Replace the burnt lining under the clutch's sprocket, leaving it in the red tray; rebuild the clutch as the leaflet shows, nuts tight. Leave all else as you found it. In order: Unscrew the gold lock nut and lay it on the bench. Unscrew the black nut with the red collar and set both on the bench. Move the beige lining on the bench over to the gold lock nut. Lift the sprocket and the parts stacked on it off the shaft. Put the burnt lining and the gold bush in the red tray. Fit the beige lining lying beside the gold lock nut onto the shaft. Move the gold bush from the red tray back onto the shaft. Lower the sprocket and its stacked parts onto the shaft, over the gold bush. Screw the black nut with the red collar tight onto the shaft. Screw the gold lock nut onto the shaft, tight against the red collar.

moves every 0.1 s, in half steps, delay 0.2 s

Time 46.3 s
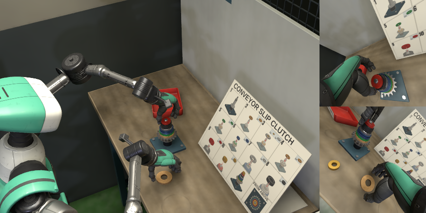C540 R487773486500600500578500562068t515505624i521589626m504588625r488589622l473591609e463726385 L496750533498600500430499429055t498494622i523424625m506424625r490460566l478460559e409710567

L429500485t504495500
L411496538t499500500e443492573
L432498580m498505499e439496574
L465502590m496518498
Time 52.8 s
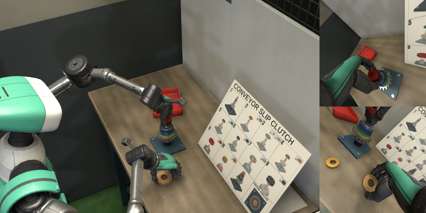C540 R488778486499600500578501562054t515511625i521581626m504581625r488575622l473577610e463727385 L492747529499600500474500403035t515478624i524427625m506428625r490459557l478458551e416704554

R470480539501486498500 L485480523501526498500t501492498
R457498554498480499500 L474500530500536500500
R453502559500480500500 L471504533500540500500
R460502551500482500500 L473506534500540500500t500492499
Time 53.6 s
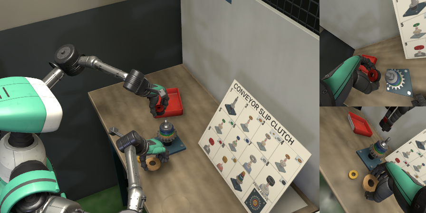C540 R477773500500600500567500574053t515512624i521580625m504580625r488574622l473577610e469726396 L485741538500600501441500420036t515479624i524427625m506428625r490457556l478458551e403701570

L474506532499540502500
L474506532500540500500
R498498499t502509499 L474506532498540499500
L471506533498540499500
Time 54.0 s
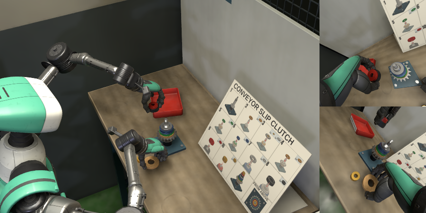C540 R477773501500600500566500575053t515512624i521580625m504580625r488574622l473577610e469725397 L481742544500600500423500436036t515479624i524427625m506428625r490457556l478458551e392705580

L471514535500538500500
L468534538500534500500
L465566542500528500500
L464590544498518499500
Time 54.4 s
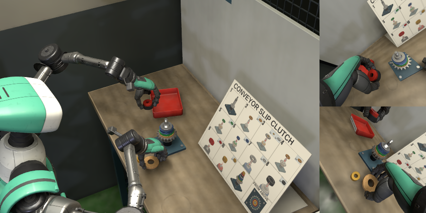C540 R476773501500600500566500575053t516512624i521580625m504580625r488574622l473577610e469725397 L474744551500600500407500463036t515479624i524427625m506428625r490457556l478458551e380711589

L467602540e442538520
L474598530e461532511
L480590519e477528506
Rt499509499 L489572509
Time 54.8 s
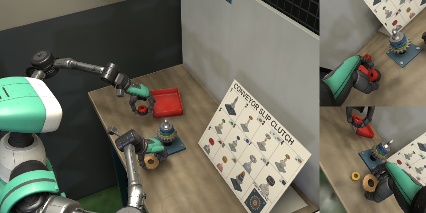C540 R476773501500600500566500575053t516512624i521580625m504580625r488574622l473577610e469725397 L468760560500600500403500477036t515479624i524427625m506428625r490457556l478458551e368720594

L496546505500500500500
L498524501
L498508499
hold
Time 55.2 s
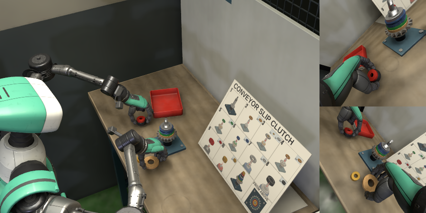C540 R476773501500600500566500575053t515512624i521580625m504580625r488574622l473577610e469725397 L465775563500600500403500477036t515479624i524427625m506428625r490457556l478458551e364725595

hold
R486500511
R472500523
R463498533t502509500
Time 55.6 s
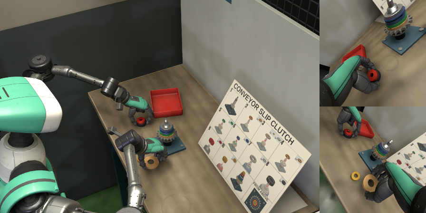C540 R476773501500600500566500575053t515512624i521580625m504580625r488574622l473577610e469725397 L465777563500600500403500477036t515479624i524427625m506428625r490457556l478458551e364725595

R463498533
R464502529
R470506524
R483510516
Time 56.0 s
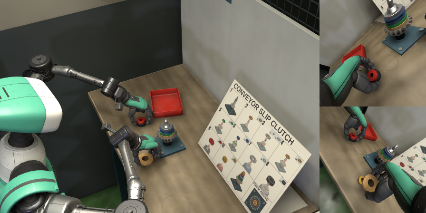C540 R470773507500600500566500575053t515512624i521580625m504580625r488574622l473577610e471725404 L465777563500600500403500477036t514479624i524427625m506428625r490457556l478458551e364725595

R494512507
R498510499
hold
hold
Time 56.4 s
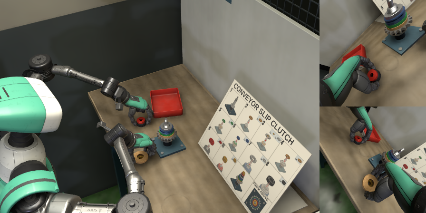C540 R466775510500600500566500575053t516512624i521580625m504580625r488574622l473577610e472725408 L465777563500600500403500477036t514479624i524427625m506428625r490457556l478458551e364725595

hold
R500500500500500500500t499509499
hold
R500500500
hold
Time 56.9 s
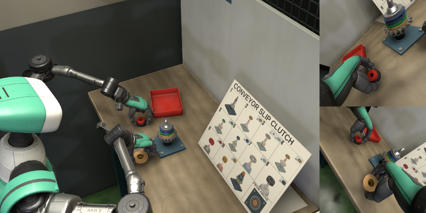C540 R466775510500600500566500575053t515512624i521580625m504580625r488574622l473577610e472725408 L465777563500600500403500477036t514479624i524427625m506428625r490457556l478458551e364725595

Lt502492499m500504499
hold
hold
hold
R500502500t501506500i499495500m500498500
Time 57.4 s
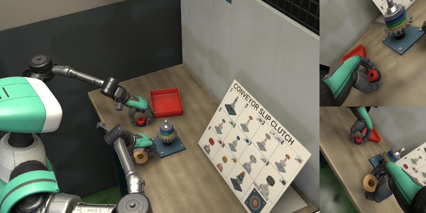C540 R466775510500600500566500575053t515512624i521580625m504580625r488574622l473577610e472725408 L465777563500600500403500477036t515478624i524427625m506428625r490457556l478458551e364725595

R500504500500498500500t500502500i500499500m500499500
Rt500499500i500501500m500501500r500501500l500501500
R501500498499498502500t500499500i500502500m500502500r500502500l500502500
R500480500500498500500t500498500i500502500m500502500r500503500l500503500
R500452500t500497500i500502500m500503500r500503500l500503500
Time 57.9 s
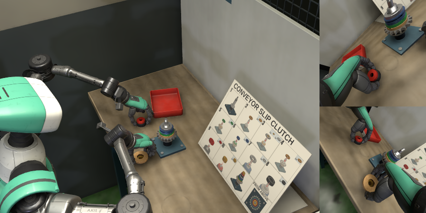C540 R466775510500600500565500576055t515511624i521581625m504580626r488575622l473577610e472725408 L465777563500600500403500477036t515478624i524427625m506428625r490457556l478458551e364725595

R498422499t500494500i500506500m500506500r500508500l500508500
R498404499t500490500i500511500m500511500r500517500l500514498
R500396500t500486500i500515500m500515500r500521500l500516496
R501396502t500490500l500512496
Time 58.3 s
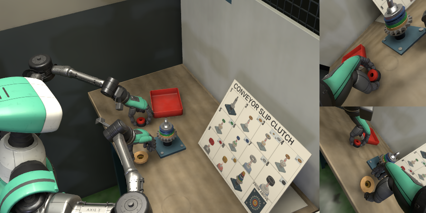C540 R466767510500600500565500576062t515507624i521584625m504584626r488579622l473582610e472722408 L465777563500600500403500477036t515479624i524427625m506428625r490457556l478458551e364725595

R512400508
R526408518499498502500
R550436534499496502500
R571466550500494500500
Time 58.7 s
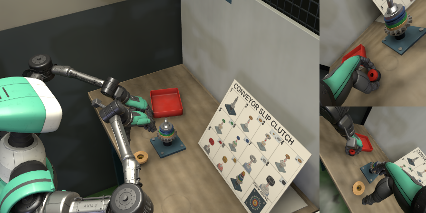C540 R467746511500600500565500576090t515494624i521599625m504599626r488600622l473597606e470714410 L465777563500600500403500477036t515478624i524427625m506428625r490457556l478458551e364725595

R583492558501492498500e504500549
R585506559501494498500e504504551
R576526552501494498500e503510545
R563544542e506524537
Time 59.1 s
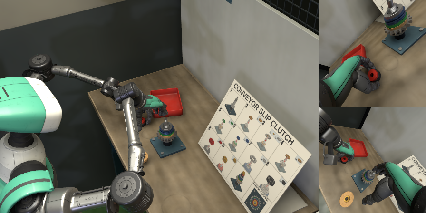C540 R479737520499600500562501579090t515494624i521599625m504599626r488600622l473598606e471711418 L465777563500600500403500477036t515479624i524427625m506428625r490457556l478458551e364725595

R539552524502498499500e506524516
R514552508e506524502
R502532501
hold
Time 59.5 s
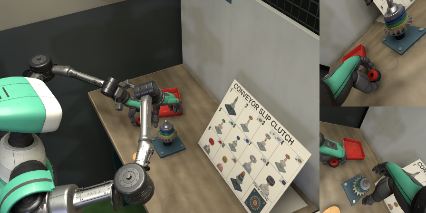C540 R492744528499600499559501581090t515494624i521599625m504599626r488600622l473598606e471715426 L465777563500600500403500477036t515479624i524427625m506428625r490457556l478458551e364725595

R500502500
hold
Lt500492498
hold
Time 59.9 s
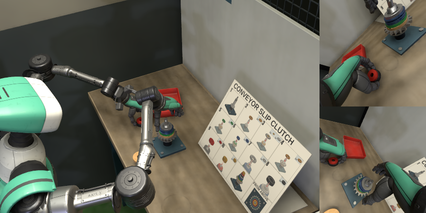C540 R492748529500600500559500581090t515494624i521599625m504599626r488600622l473598606e472716425 L465777563500600500403500477036t515479624i524427625m506428625r490457556l478458551e364725595

hold
R500520500500498500500 L500502500t500496500i500502500m500502500
R499540502 L500502500500498500500t500500501i500499500m500500501
R499560502 Lt500501500m500499500
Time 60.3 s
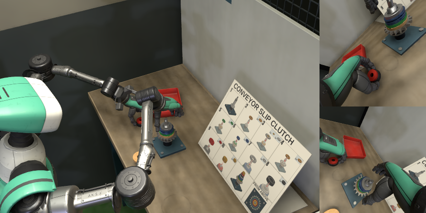C540 R492748529500600500559500581090t515494624i521599625m504599626r488600622l473598606e472717425 L465777563500600500403500477036t515479624i524427625m506428625r490457556l478458551e364725595

R499562502500498500500 L500498500t500502500i500498500m500498500
R500560500 L500482500500498500500t500502500i500498500m500497500
R500546500 L499460502t500503500i500497500m500496500
R500526500 L501432504t500509500i500492500m500491500r500502504l500501503
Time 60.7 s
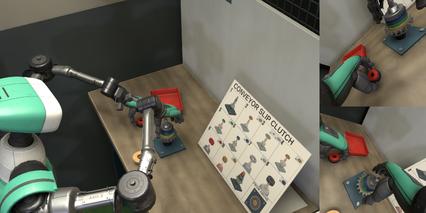C540 R492759529500600500558500581090t515494624i521599625m504599626r488600622l473598606e473721424 L465777563500600500403500476039t515480624i524426625m506427625r490457556l478458551e364725595

L499416510t500513500i500487500m500487500
L500408521i500490500r500502507l501502506
R498500499 L499412531r500500504l500501504
L499416539r500500504l500500503e492474498
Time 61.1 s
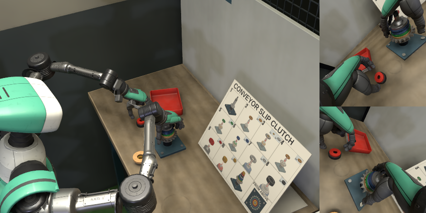C540 R492765529500600500558500582090t515494624i521599625m504599626r488600622l473598606e473724424 L465765564500600500403500475056t515488625i524417625m506418625r490458559l478459553e364722595

L498422541l500500502
L497438537r500500502
L496458526
L498478514r500501501l501500501
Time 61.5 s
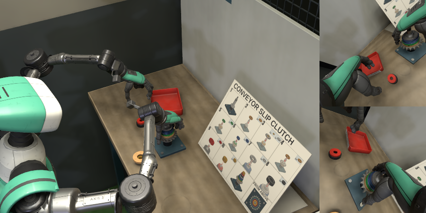C540 R492765529500600500558500582090t515494624i521599625m504599626r488600622l473598606e473724424 L465748571500600500403500475067t515494625i524412625m506412625r490459564l478460557e362718594

Lr500501501
hold
Ll500500501
hold
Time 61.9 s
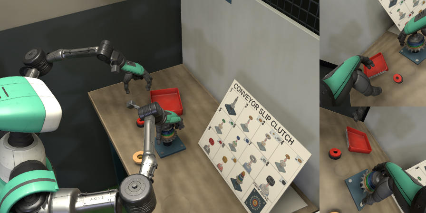C540 R492765529500600500558500582090t515494624i521599625m504599626r488600622l473598606e473724424 L464742575500600500403500475067t515495625i524412625m506412625r490460566l479461559e362717594

hold
hold
L500500500
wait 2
Rt500505500i500495500m500496500r500496500l500495502
hold
Rt500505500i500495500m500496500r500496500l500495502
Rt500504500i500495500m500495500r500496500l499494501
Rt500505500i500495500r500495500l499496500
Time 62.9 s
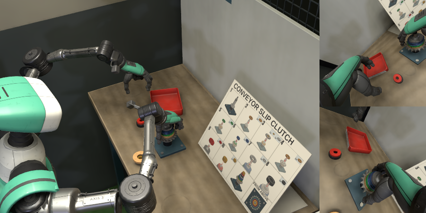C540 R492765529500600500558500582082t515498624i521595626m504596626r488597622l473592608e473724424 L464742575500600500403500475067t515495625i524412625m506412625r490460566l479461560e362717594

Ri500495500m500495500l499497500
Rt500504500i500501500m500495500r500495500l499501499
Rt500499500i500501500m500495500r500495500l499503498
Rt500507500i500496500m500499499r500495500l499505498
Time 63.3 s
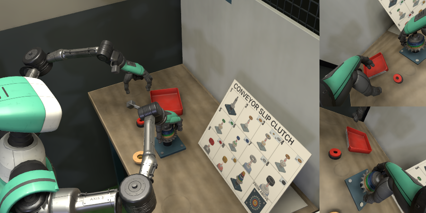C540 R492765529500600500558500582074t515502624i521591625m504591626r488592622l473583611e473724424 L464742575500600500403500475067t515495625i524412625m506412625r490460566l479461560e362717594

Rt501522499i500488500m500495499
Rt502536496i499481500m500492499
Rt503538495i499480499m500490499
Rt503538494i499478499m501487499r500498500l499503498
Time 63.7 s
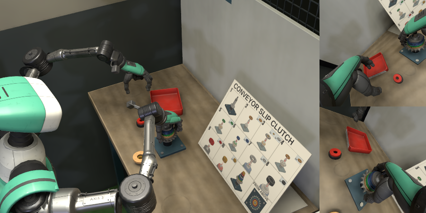C540 R492765529500600500558500582071t515504624i521590625m504590625r488586622l473583611e473724424 L464742575500600500403500475067t515495625i524412625m506412625r490460566l479461560e362717594

Ri499477499l499502498
Rr500498500
hold
hold
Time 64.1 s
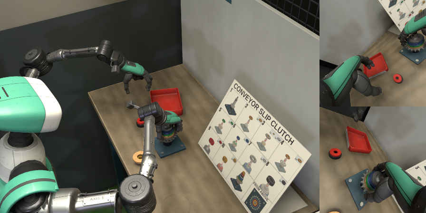C540 R492765529500600500558500582070t515506625i521591625m504590625r488584622l473584610e473724424 L464742574500600500403500475067t515495625i524412625m506412625r490460566l479461560e362717594

R500494500
R499488498
R499482498
R498474499
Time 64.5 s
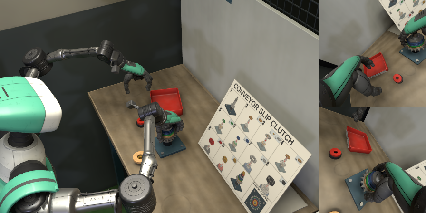C540 R492765529500600500558500582070t515506625i521591625m504591625r488584622l472585609e473724424 L464742575500600500403500475067t515495625i524412625m506412625r490460566l479461560e362717594

R498468499 L498498499
R498458499
R498452499
R498448499
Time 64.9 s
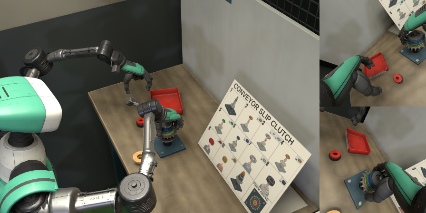C540 R492762529500600500558500582069t515506625i521591625m504591625r488584622l472586609e473722424 L465742575500600500403500475067t515495625i524412625m506412625r490460566l479461560e362717594

R500452500
R498450499
R498452499
R498452499
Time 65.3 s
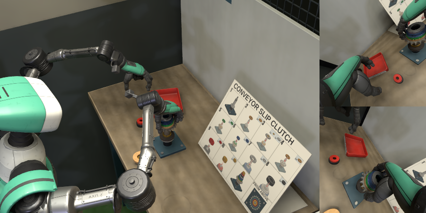C540 R492752529500600500558500582069t515506625i521591625m504591625r488584622l472586609e472719424 L465742575500600500403500475067t515495625i524412625m506412625r490460566l479461560e362717594

R498456499
R498462499
R501476498
hold
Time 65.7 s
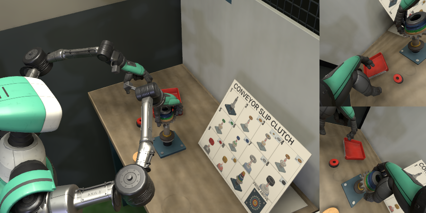C540 R492743529500600500558500582069t515506625i521591625m504591625r488584622l472586609e471715426 L465742575500600500403500475067t515495625i524412625m506412625r490460566l479461560e362717594

R498496499
hold
hold
hold
hold
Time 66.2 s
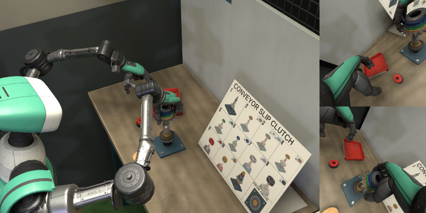C540 R492742529500600500558500582069t515506625i521591625m504591625r488584622l472586609e471714426 L465742575500600500403500475067t515495625i524412625m506412625r490460566l479461560e362717594

R497494497
hold
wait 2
R503494484500502500500
R506494464500504500500 L501498496
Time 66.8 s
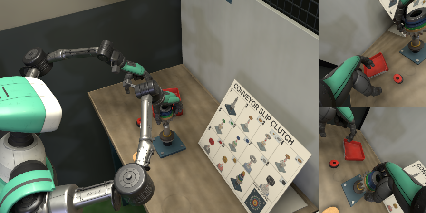C540 R492741528500600500558500582069t515506625i521591625m504591625r488584622l472586609e471714426 L465742575500600500403500475067t515495625i524412625m506412625r490460566l479461560e362717594

R511492441500508500500t501536494 L511494476
R512492424500510500500 L527488452
R517492409500510500500 L542484427502502501500
R517492399500512500500 L551480413e574468474
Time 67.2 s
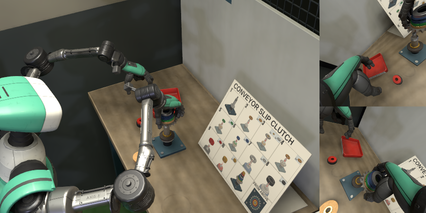C540 R493741522500600500560500580069t515506625i521591625m504591625r488584622l472586609e471714420 L465742573500600500403500475067t515495625i524412625m506412625r490460566l479461560e363716594

R519494395500512500500 L556478404e579464467
R519494395499512502500 L556478404e581464459
R520502397499510502500 L556482404e580472455
R521512402498510499500 L558484404501502498500e578472448
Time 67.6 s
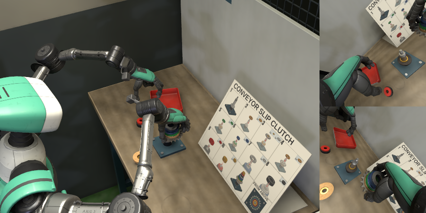C540 R497741503500600501566499575069t515506625i521591625m504591625r488584622l472586609e469716403 L476739557500600500403500476067t515495625i524412625m506412625r490460566l479461560e378710589

R520532406498508499500 L554506408
R520544412e461520428 L550530415
R521556421500502500500 L534560441
R519562428 L516576467
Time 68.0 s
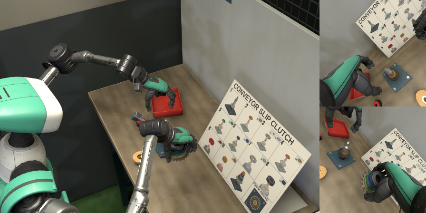C540 R502746481500600500572500570069t515506625i521591625m504591625r488584622l472586609e464721386 L489738536500600501403500476067t515495625i524412625m506412625r490460566l479461560e394705579

R516562438 L503586490498500499500
R513552450498500501500 L498582499
R509538461 L498570501
R508524473 L498554499e501514504
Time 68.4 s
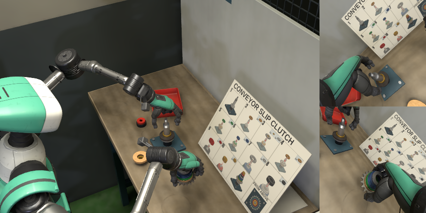C540 R506759467500600500572500569069t515506625i521591625m504591625r488584622l472586609e455726374 L493753530500600500403500476067t515494625i524412625m506412625r490460566l479461560e401710576

R504508487 L498540499e499508504
R499500496 L498528499
L498514501
hold
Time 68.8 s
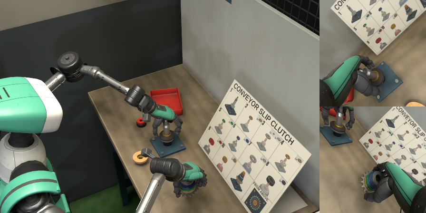C540 R508764462499600500572501569069t515506625i521591625m504591625r488584622l472586609e452728370 L493764529500600500403500477067t515494625i524412625m506412625r490460566l479461560e401714577

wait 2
L498500499
Lt500496500i500506500m500505500
hold
L498498499500498500500t500496500i500506500m500505500
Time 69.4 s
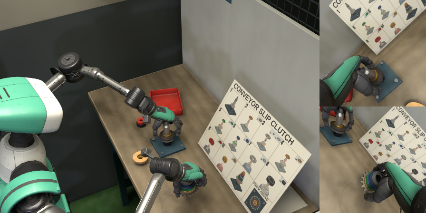C540 R508764462500600499572501569069t515506625i521591625m504591625r488584622l472586609e452728370 L493765530500600500403500476067t515494625i524412625m506412625r490460566l479461560e401715578

Lt500496500i500503500m500504500
L500498500500498500500t500496500
Lt500499500i500501500m500501500
Lt500495500i500503500m500502500r500500499l500500499
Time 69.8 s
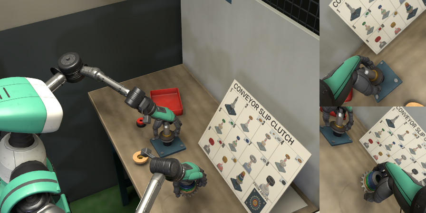C540 R508764462500600499572501569069t515506625i521591625m504591625r488584622l472586609e452728370 L492765530500600500403500476057t515490625i524418625m506418625r490460566l479461560e401715577

Lt501489499i499506500m500505499r500500497l500500497
Lt501486499i499507500m500506499l501500497
Lr500500497
Lt501487499i499509499m500507499r500500497l501499498
L498498501t500489499i500508499l500500498
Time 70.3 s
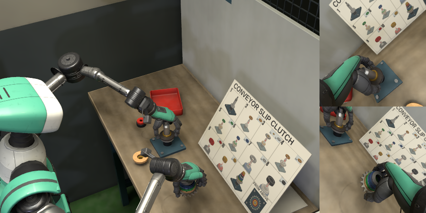C540 R508764462500600499572501569069t515506625i521591625m504591625r488584622l472586609e452728370 L493765530500600500403500475053t515488625i524419625m506419625r490460564l479461558e401715577

Lt500490499i500507499m500506499r500500497l500500498
L496496499t500492499i500505499m500504499r500500497l500500498
Lt500494500i499504500m500503500l500499498
Lt500495500m500502500r499499499
Lt500496500i499504500r499498500
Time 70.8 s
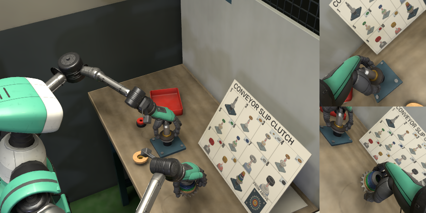C540 R508764462499600499572501569069t515506625i521591625m504591625r488584622l472586609e452728370 L493765530500600500403500475053t515488625i524420625m506420625r491460559l479460554e401715577

L498496501t500493499i499505499m500504499r500499501l500500501
L498486501t500488498i499508499m500507498r500499500
L498474501t501485498i499509499m500508498r500499499l500500499
L498454499l500499498
Rt503536494m500486499 L498440499t500486499r500499498
